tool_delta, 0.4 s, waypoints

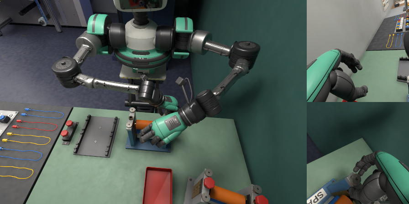R 73 620 434, -1 100 -1, 95 1 32, 34, tips 15 22 124, 24 72 125, 6 71 125, -10 40 66, -22 39 59. L -3 495 251, -40 91 8, 78 30 54, 38, tips 15 -20 125, 24 -73 125, 6 -74 125, -10 -40 66, -22 -39 60. Base. Camera 849, 1 78 62, 100 -1 0

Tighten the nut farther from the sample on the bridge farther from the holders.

R499500501500500500496t500503500i500497500m500496500r500500499l501500500 L500499500500501501501t500500500i500499500m500500500r500500500l500500500 B500500500
